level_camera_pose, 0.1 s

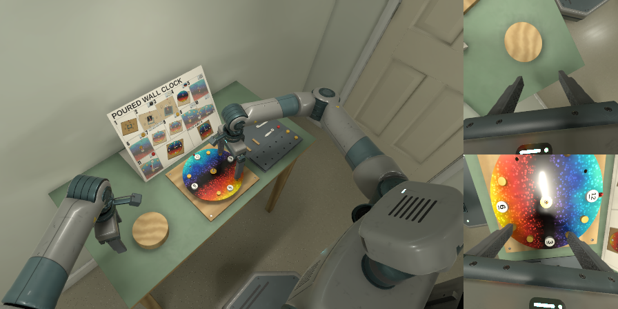R 64 926 624, 0 100 -1, -49 1 87, 124. L -260 825 289, 0 100 0, 36 0 -93, 80. Base. Camera 980, 7 81 58, 100 -8 0
R516731406500600499451501587124 L435706322500600500536500407080 B500500500

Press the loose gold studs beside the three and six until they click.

R516735406500600500451500587124
